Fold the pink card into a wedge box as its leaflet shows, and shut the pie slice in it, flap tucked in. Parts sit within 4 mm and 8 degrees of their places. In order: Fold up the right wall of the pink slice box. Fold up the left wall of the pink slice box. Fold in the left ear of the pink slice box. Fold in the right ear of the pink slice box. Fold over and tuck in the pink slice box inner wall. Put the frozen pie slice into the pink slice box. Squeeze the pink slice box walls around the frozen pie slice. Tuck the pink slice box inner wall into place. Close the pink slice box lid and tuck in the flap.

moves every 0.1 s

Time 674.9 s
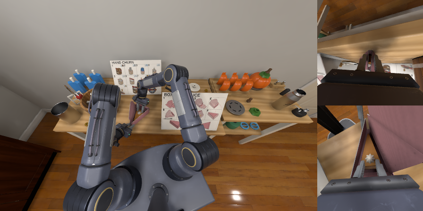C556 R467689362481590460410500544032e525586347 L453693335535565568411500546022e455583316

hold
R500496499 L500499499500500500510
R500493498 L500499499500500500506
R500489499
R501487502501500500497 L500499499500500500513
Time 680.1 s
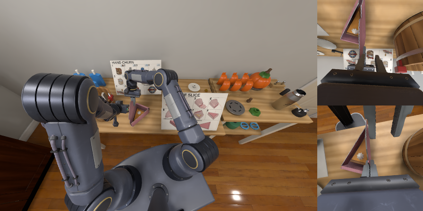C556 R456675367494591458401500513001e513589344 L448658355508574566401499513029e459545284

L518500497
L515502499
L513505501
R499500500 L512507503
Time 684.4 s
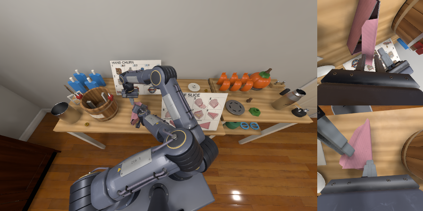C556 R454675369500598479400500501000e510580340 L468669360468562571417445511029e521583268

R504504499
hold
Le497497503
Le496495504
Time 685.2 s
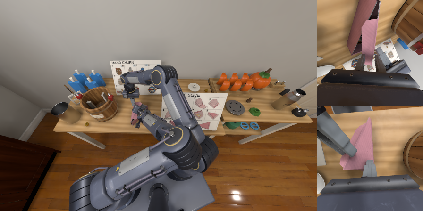C556 R455676369500598479400500500000e510581340 L467669360468562572417445510029e520581269

R499499499 L495496501506498498500e504508499
L495497502506499499500e505511500
R499499499 L495501503e503510503
L496503504e501507506
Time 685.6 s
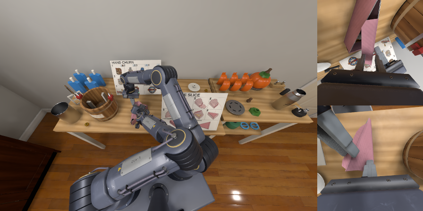C556 R455676369500598479400500500000e510581340 L466668361468557576416446505029e521584269

L497505504e499506508
L498505503e499505507
L498504502e500505505
L498503501e500504504
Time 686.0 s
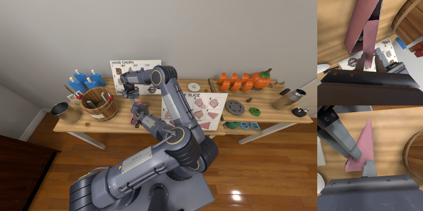C556 R455676369500598479400500500000e510581340 L465670363468557575416446505029e521586271

Le500501502
L499500500
hold
hold
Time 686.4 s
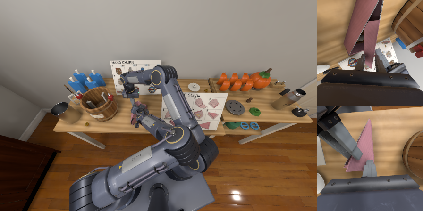C556 R455676369500598479400500500000e510581340 L465670363468557575416446505029e521587271

hold
Le498499503
Le496495504
Le494493506
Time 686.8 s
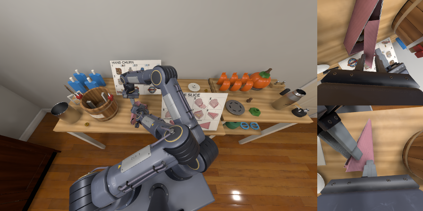C556 R455676369500598479400500500000e510581340 L465670363468557575416446505029e520585272

Le494493506
L498499500500500501500e493493507
R501500498500499500500 L497499500500501501500
R501500498500498500500 L497499500500502501500
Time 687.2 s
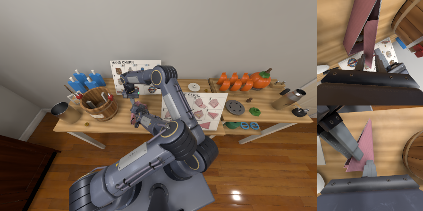C556 R455676369500598480400499500000e510580340 L464670363468557576416446505029e518582274

L497499500
R502501498 L499501500500502503500
R503502498 L501503500500502506500
R503503498 L502503499500501506500
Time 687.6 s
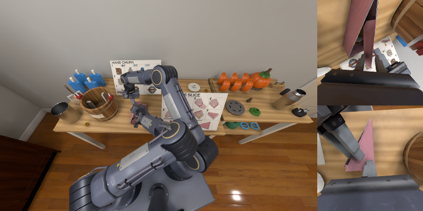C556 R456676369500598480400499499000e510580340 L464671363467555576419441508029e519584274

hold
hold
hold
Le498498503
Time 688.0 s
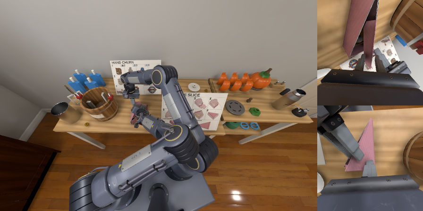C556 R456676369500598480400499499000e511580340 L464671363466555576420440508029e520587273

Le493492507
Le489487510
Le486485512
Le484483513
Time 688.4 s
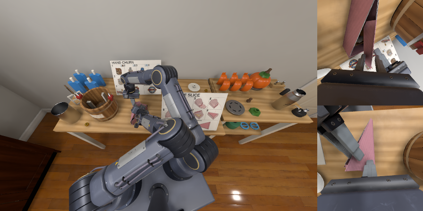C556 R456676369500598480400499499000e510580340 L464671363466555576420440508029e517582276

Le481482515
Le477481517
R501501499 L500500500500501501500e476483517
R503502499 L503502500500502506500e495499506
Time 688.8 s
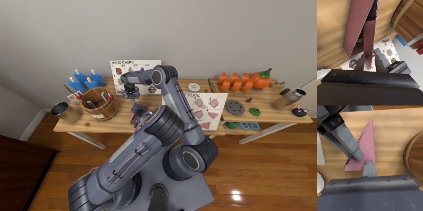C556 R456676369500598480400500499000e511580340 L465672364466555577421440508029e508574282

R504504499 L506505499500503511500
R505505498 L508507499500504512500
R505505498 L507507499500504510500
R504505499 L505507499500504509500e512518495
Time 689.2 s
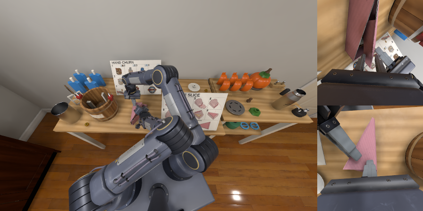C556 R457678369500598480400499499000e511580340 L468675363462549578432428513029e515582278

R503505499 L506507497500505509500e506512499
R502504499 L505503495499504505500e499500502
R501503499 L506498493499504499500
R501502499 L506494490499504495500
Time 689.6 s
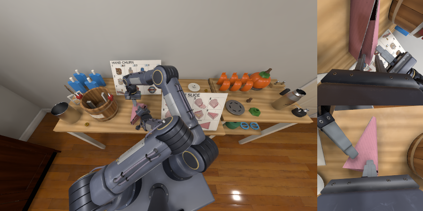C556 R458679369500598479400500499000e511581341 L470676361465549580436426518029e516583278

R501502499 L505492487499505494500
R501503499 L501490484499507490500
R501504499 L497490482499509486504
R501505499 L493493480497508483500
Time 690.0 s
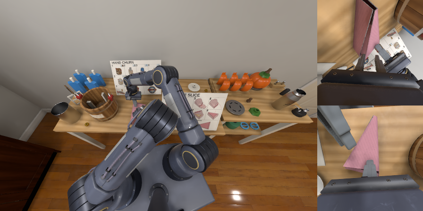C556 R459681369500598479400500499000e512582341 L470672355482554582427437526029e503569284

R500505499 L491495478494505482509
R500505499 L490498477491501482500
R500505499 L489501477489498484511
R500504499 L488502478488497485500
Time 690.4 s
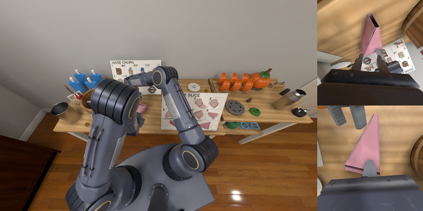C556 R459683369500598479400500499000e512583342 L466672346497567574414460533042e479556290

R500503499 L488502478488497485504
L488502478488496485500
L488502478487496485505
L488503478487496484500
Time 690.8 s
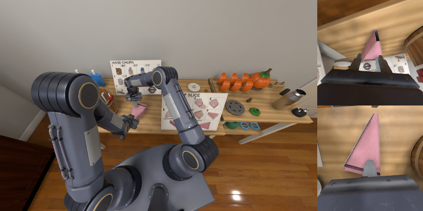C556 R459684369500598479400500499000e511583342 L461673338508578562407483533050e454549290

L489503479488497485500
L493501486492498490500
L497499494
hold
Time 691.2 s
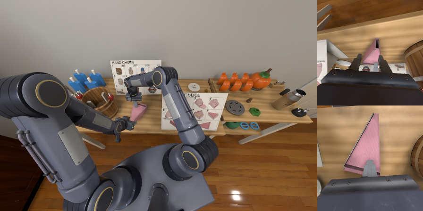C556 R459684369500598479400500499000e512583342 L458673332518583553405500531050e437548288

L501500499
L500499499500500500515
R501496499 L499492494
R501492499500501500513 L497484489500500500530
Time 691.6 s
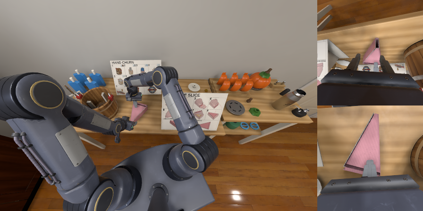C556 R459683369500598479400500499000e512583341 L458671331518583553405500531066e436547286

R502482498 L496479485
R503472498500500500535 L496479485
R504465498e511482495 L498486490
R505462498500500500540e512481494
